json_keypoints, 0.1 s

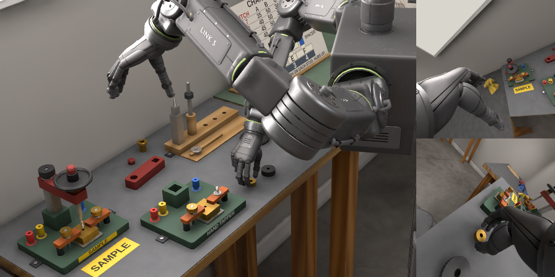R 350 -104 23, 0 0 -100, 33 94 0, 31, tips 13 18 104, 20 63 105, 5 62 105, -8 34 55, -18 33 50. L 441 310 472, 0 0 -100, -100 0 0, 81, tips 13 10 103, 18 -89 104, 3 -90 105, -11 -90 102, -24 -88 86. Base. Camera 3 1350 1010, 26 -83 -50, -96 -26 -7
{"right": {"points": [349.6, -104.3, 143.2, 341.0, -128.2, 23.2, 358.0, -79.7, 23.3], "thumb": [12.7, 18.2, 104.3], "index": [19.8, 62.6, 105.3], "middle": [5.0, 61.9, 105.0], "ring": [-8.3, 33.9, 54.9], "little": [-18.0, 33.0, 49.6]}, "left": {"points": [440.7, 310.6, 591.8, 390.5, 310.3, 471.8, 491.0, 310.4, 471.8], "thumb": [12.6, 10.4, 103.3], "index": [17.7, -89.0, 104.3], "middle": [3.3, -89.5, 105.2], "ring": [-10.5, -90.1, 102.1], "little": [-23.7, -87.9, 85.7]}, "base": [0.0, 0.0, 0.000]}

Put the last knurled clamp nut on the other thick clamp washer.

{"right": {"points": [349.2, -104.8, 134.7, 341.1, -128.0, 14.6, 357.7, -80.7, 14.8], "thumb": [12.7, 17.2, 104.3], "index": [19.8, 61.6, 105.3], "middle": [6.0, 61.9, 105.0], "ring": [-8.3, 33.9, 55.9], "little": [-18.0, 33.0, 50.6]}, "left": {"points": [440.7, 310.6, 591.8, 390.4, 310.2, 471.8, 491.0, 310.4, 471.8]}, "base": [0.0, -0.1, 0.000]}
